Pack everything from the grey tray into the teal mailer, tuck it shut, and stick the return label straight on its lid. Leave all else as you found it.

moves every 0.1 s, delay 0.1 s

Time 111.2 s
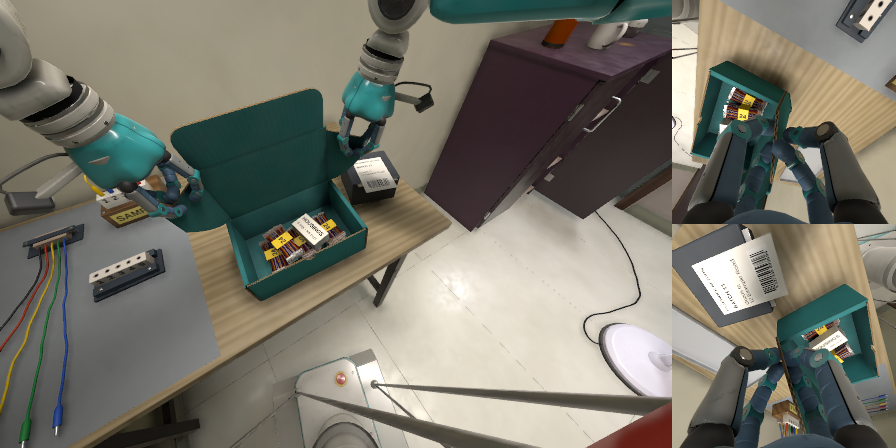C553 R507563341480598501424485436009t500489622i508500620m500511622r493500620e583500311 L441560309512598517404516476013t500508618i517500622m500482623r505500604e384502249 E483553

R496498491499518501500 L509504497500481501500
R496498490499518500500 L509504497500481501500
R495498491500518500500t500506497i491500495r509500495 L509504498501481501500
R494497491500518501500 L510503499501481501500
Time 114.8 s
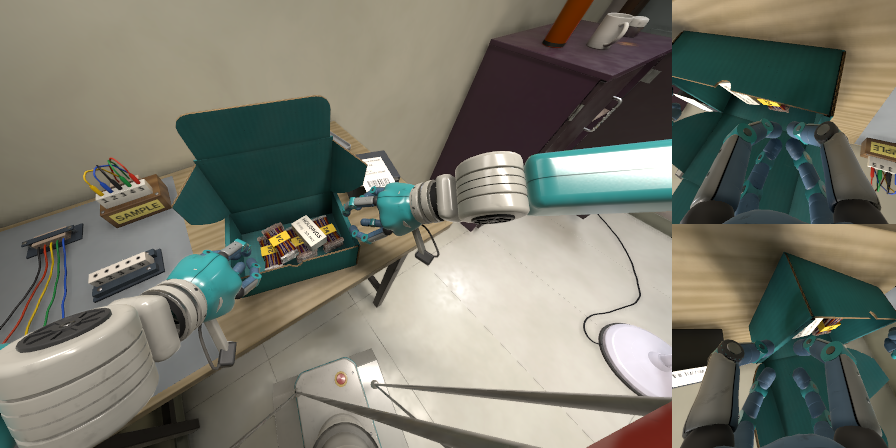C553 R509581314436568534426433495034t500476623i523500623m500524623r477500623e610519281 L460580293511567574455569444018t500516623i515500623m500485623r485500623e391526224 E483553

R519468502501492483500i501500500 L486474498492512510500
R513466511501492483500 L486475499492512510500e481466523
R507466517501492483500 L486476500492512510500e482464524
R497468520501492483500 L485476501492512510500
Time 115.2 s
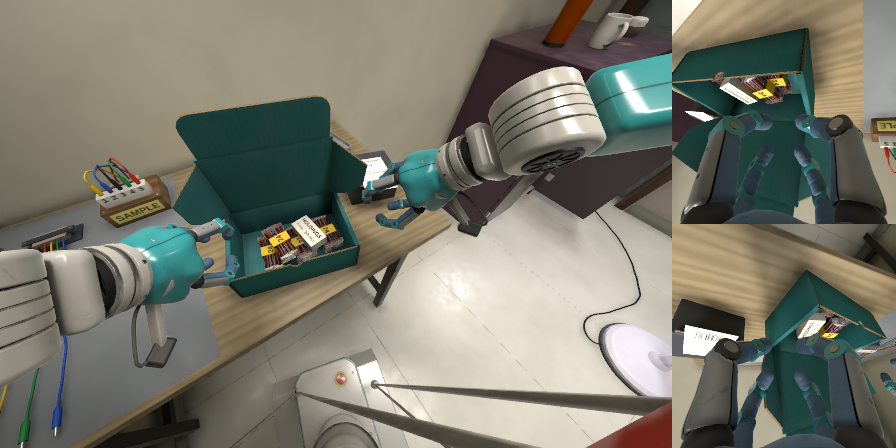C553 R518567315453583529412456483038t500474623i526500623m500526623r475500623e612499296 L453568292512577562433553447038t500525623i525500623m500475623r475500623e380509236 E483553

R486471521502492483500 L484477503491512510500
R476475520502492483500 L484477507491511510500
R474480517501493484500 L484480511491511509500
R484488510501496490500 L485484516492512509500
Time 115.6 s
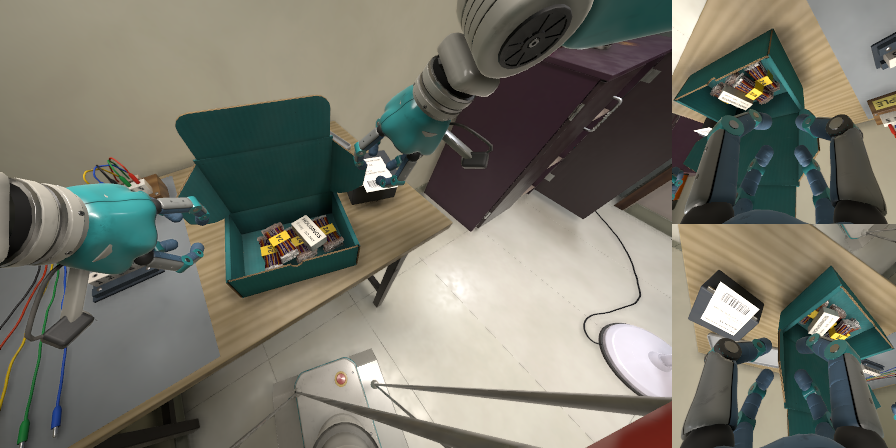C553 R514556323470591527407477472038t500474623i526500623m500526623r475500623e601492308 L447559294511585551420538454038t500525623i526500623m500474623r474500623e376496242 E483553

L487488520492512510500
R501499499500500500500 L490491522491512510500
L492493521492510509500
L495496513496506505500
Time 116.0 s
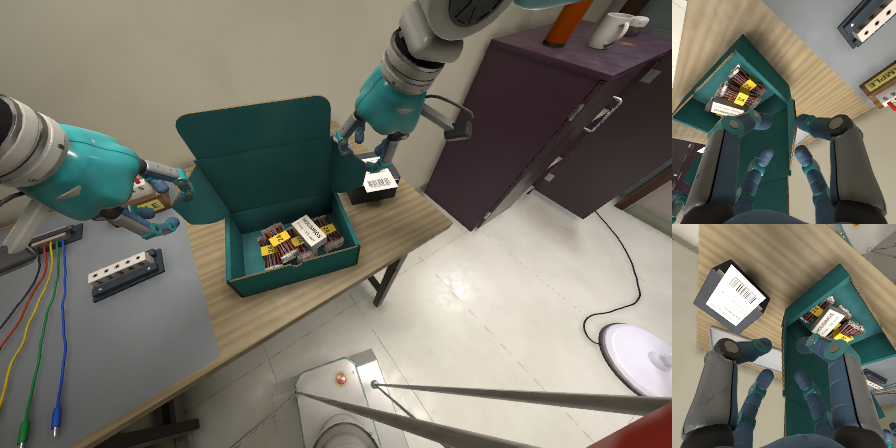C553 R510554326477594526406486468038t500474623i526500623m500526623r475500623e593489312 L442554302506592539408521466038t500525623i526500623m500474623r474500623e376483251 E483553

hold
L500499499
L501499499500500500500
hold
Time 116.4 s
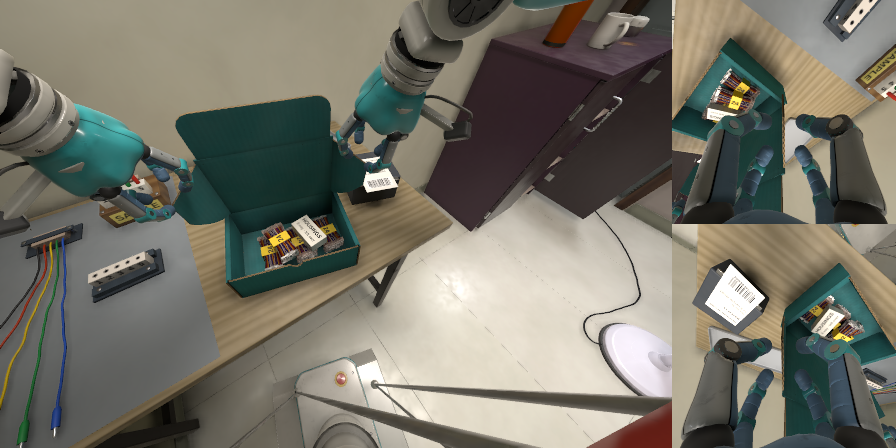C553 R510554326477594526406486468038t500474623i526500623m500526623r475500623e594490312 L440553306504593535406515470038t500525623i526500623m500474623r474500623e378480254 E483553

L500498499
R500498499
Re501501502 Le499500501
Re502504503 Le499503502
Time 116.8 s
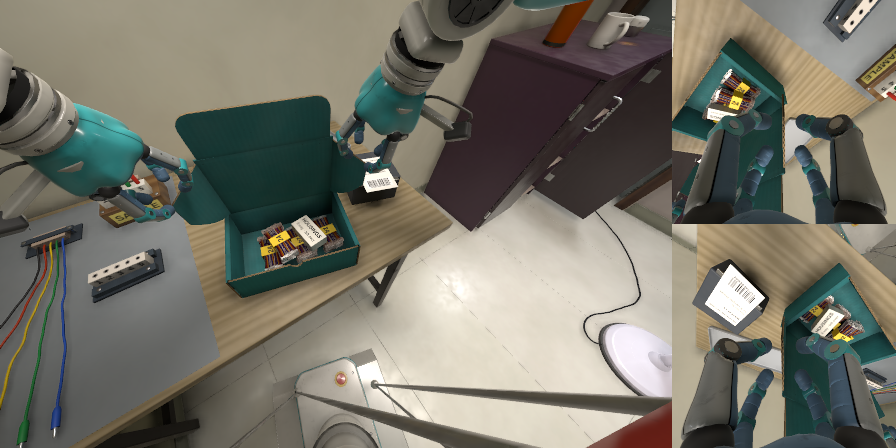C553 R510554326477594526406486468038t500474623i526500623m500526623r475500623e594490311 L440553305504594535406515470038t500525623i526500623m500474623r474500623e378480253 E483553

Re502507503 Le498506501
Re502507503 L500498500e498506501
Re501507502 Le498506500
Re501506502 Le499505500
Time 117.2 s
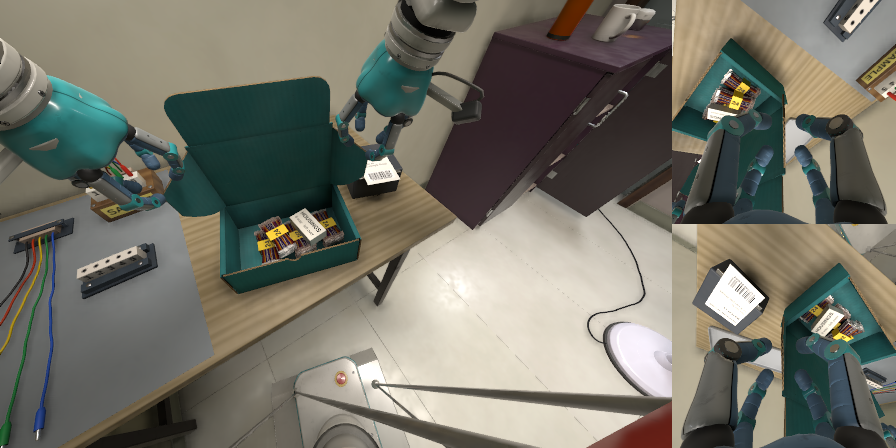C553 R510547326477594526406486468038t500474623i526500623m500526623r475500623e594485313 L440547306504593535406515470038t500525623i526500623m500474623r474500623e377475254 E483553

R500499499 L500499499
hold
R500498500
hold
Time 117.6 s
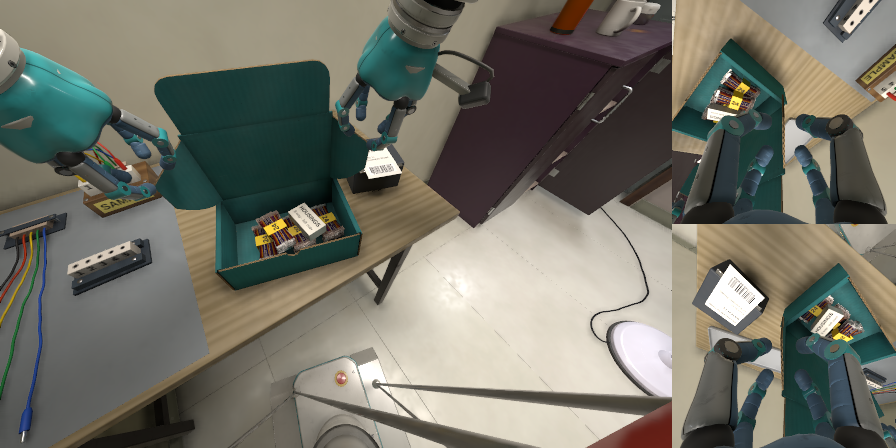C553 R510544326477594526406486468038t500474623i526500623m500526623r475500623e594484313 L440543306504593535406515470038t500525623i526500623m500474623r474500623e377473254 E483553

hold
R500502500t500501500r501500500 L501501500t500499500i499500500m500501500r501500500
R497513504500499500500i498500500m500498500r503500500 L503513506t500498499i497500499m500503499r503500499
R494524508501498500500t500506498i492500497m500492497r509500497 L504525512500499500500t500494498i491500497m500509497r509500497
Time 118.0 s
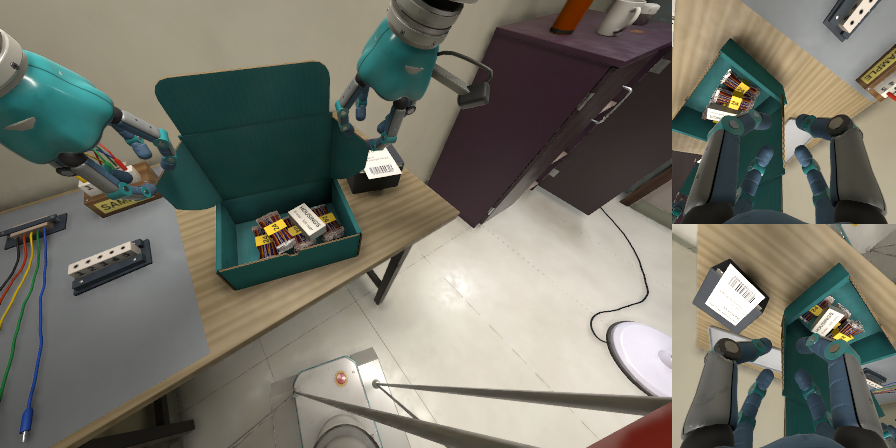C553 R509545326477594526406486468038t500475623i526500623m500526623r475500623e594485313 L440544306504593535406515470037t500525623i525500623m500475623r475500623e378475255 E483553

R493525508t500505500i495500500m500496500r505500500 L504526511t500496500i495500500m500504500r505500500
R495520506500501501500m500497501r504500501 L502519508500499500500t500497501m500503501
R496511500499508502500t500503501i498500501m500498501r502500501 L503510502501493499500t500498501i498500501m500501501r502500501
R497503495499515503500t500504500i497500500m500496500r505500500 L505502498502486498500t500496501i496500501m500503501r503500501
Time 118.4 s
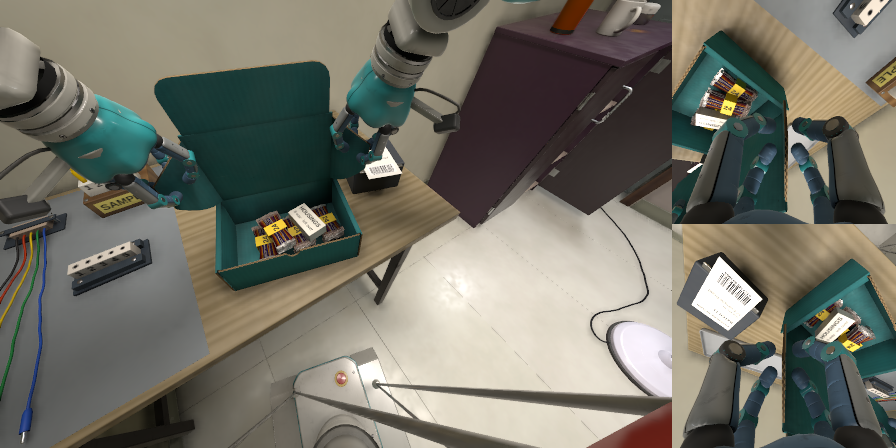C553 R507554329476594526407485467028t500479623i521500622m500521623r481500623e591489312 L442554310504594535406515469028t500521623i520500623m500479622r480500622e381480256 E483553

R496499493499518504500t500504500i496500500m500495500r506500499 L507499497501483496500t500495500m500504500r504500500
R496499493499518504500t500505500i496500500r505500500 L507499498501483496500t500499500i495500500m500504500r504500500
R495499494499517503500t500499500i496500500m500496500r505500500 L506499499501483497500t500501500i494500500m500505500r505500500
R495499494499517503500i496500500m500495500r504500500 L507499498501484497500i494500500m500505500r505500500
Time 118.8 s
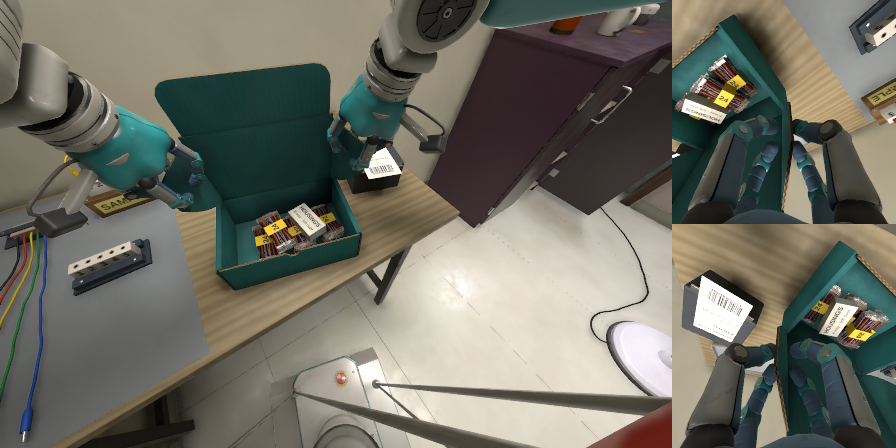C553 R505555327478593530402480491020t500483623i517500623m500517623r486500623e589495311 L444555310500593537417520449021t500517623i516500623m500483623r483500623e383485257 E483553

R495499495500517503500t500498500i496500500m500495500r504500500 L507499498501485497500i494500500m500505500r505500500
R495499495500516503500i496500500m500495500r501500500 L507498499502485498500m500505500r505500500
R495499495499515503500i496500500m500495500 L507499499501485498500t500496499i496500498m500503499r504500498
R495499495499515503500t500501500i498500500m500499500r503500499 L507499500501486497500t500492496i491500494m500508495r510500494e508506505
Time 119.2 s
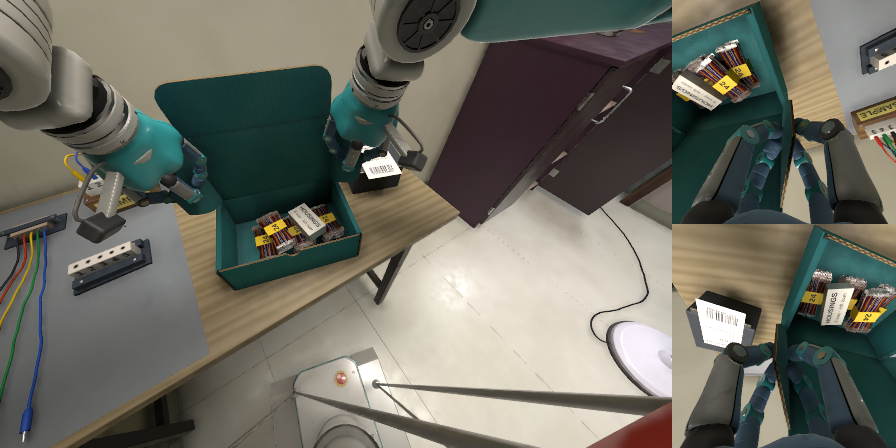C553 R503556326483592534404476516017t500482623i513500623m500512623r488500624e585500310 L446555310495593537432524431018t500519624i510500624m500488623r487500624e386489258 E483553

R494499496500515503500t500506497i493500496m500493496r510500495 L507499500502486497500t500492496i491500494m500508494r510500493
R494500495500516503500t500508496i492500494m500491494r513500493 L507499499502486498500t500494498i492500496m500508496r510500495
R494502492503516505500t500508496i491500494m500490493r514500492 L508500497505486499500t500495498i490500495m500509495r511500494
R496504489507514506500t500507497i491500495m500489493r515500492e494514492 L509503495509487499500t500494497i488500493m500511494r513500493
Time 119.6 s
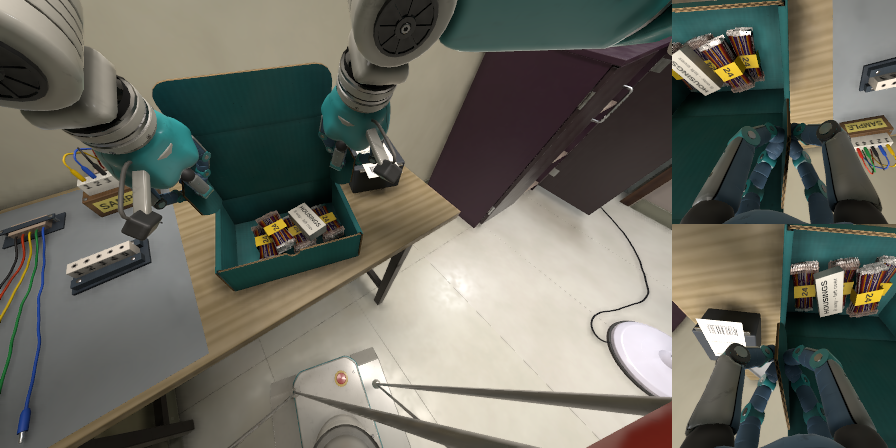C553 R501555324487592537413471541008t500486621i507500620m500508621r491500622e580505307 L449555310489592537452528417007t500513621i506500621m500492621r490500622e391493259 E483553

R499506488507508509500t500506497i490500494m500487492r517500490e505512491 L508506491511492496500t500493496i486500491m500513492r516500491
R501508488505502511500t500507496i487500492m500484490r518500488 L506507489511498493500t500492496i484500490m500514491r518500489
R503510488504497512500t500507496i485500490m500482488r520500486 L505509489511502493500t500491496i482500488m500516490r519500488
R503510489504495511500i484500490r521501486 L504509490510504494500t500491495i481500487m500517489r520500487
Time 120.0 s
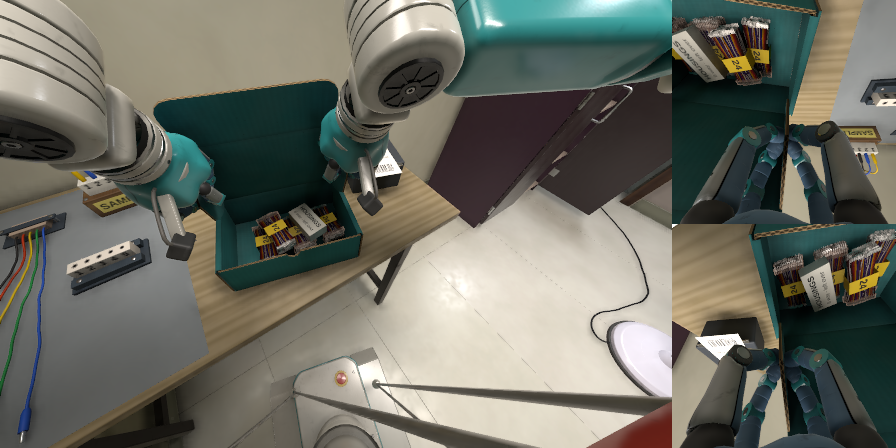C553 R500559320479586547423456546005t500489620i507500620m500508621r492500622e585510303 L452558307491586550462544418005t500511620i506500621m500493621r491500622e389500254 E483553

R502506493503496507500i484501489r521501486 L503506493506504496500m500517488
Ri484501489m500483489r521501486
Ri484501488r521501486
Ri483501488r521501486 Lt500493496i481499487m500518488
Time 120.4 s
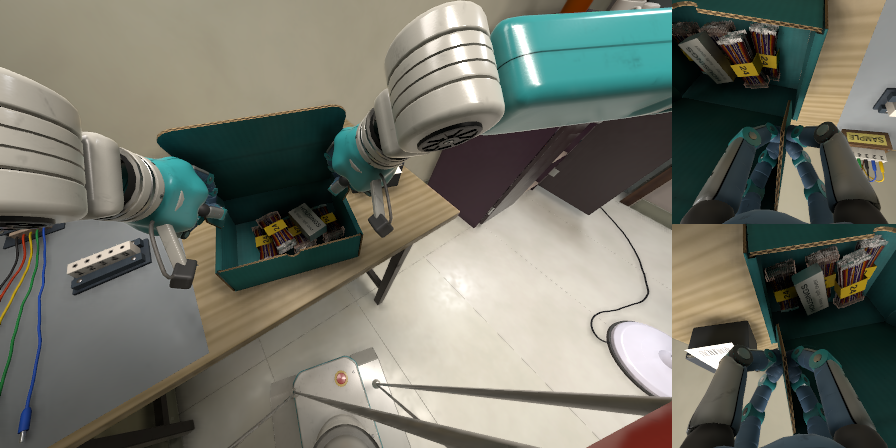C553 R501561318471582549425448542004t500490620i507500620m500508621r491500622e589512301 L452560305496582557462551423004t500510620i506500621m500493621r490500622e387502251 E483553

R499501498t500505497i483501488r521502486 L502501499500502499500i481499487r520499488
R500506495501496504500i483502488r521502486 L503505496504504497500i481499487r520499488
R501510492503493509500i483502488r521502486 L503509493508506495500i481499486r520499487
R503513492504492510500t500505498i483502488m500482488r521502486 L504512492509508494500i481499486m500518487r520499487
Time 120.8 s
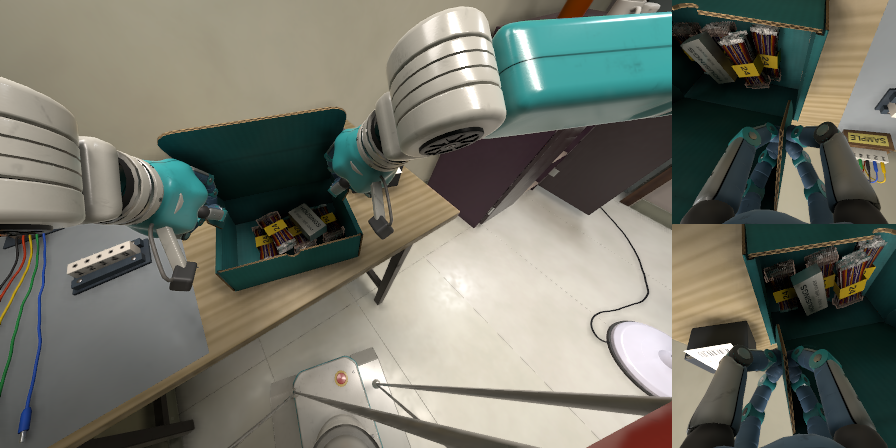C553 R501561318468581550426446540004t500490619i507500620m500508621r491500622e590513300 L452561304498581559462554425004t500510620i506500621m500493621r490500622e386503250 E483553

R503513492505491510500i483502488r522502485 L503512492509510494500i481499486r520499487
R503514493505489508500i483502488r522503485 L503513492509511496500t500494497i480499486r521499487
R503514494505488507500i483503487m499482488r523503485 L502513493509512497500i480498486r521498487
R504515495506487505500t500504497i482503487m499482488r523503485 L501513494508514498500i480498485r522498486
